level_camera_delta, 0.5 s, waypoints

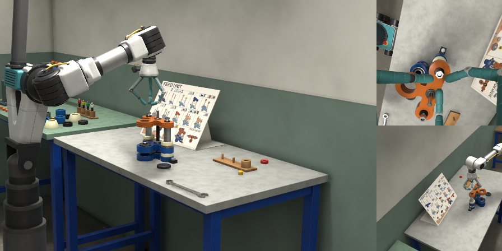R -166 446 2449, 0 100 0, 89 1 45, 25, tips 0 -18 167, 16 9 167, -16 10 167. Base. Camera 644, 0 21 98, 100 -1 0

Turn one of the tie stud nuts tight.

R500496500500500500513t500488512i510506512m490506512 B500500500
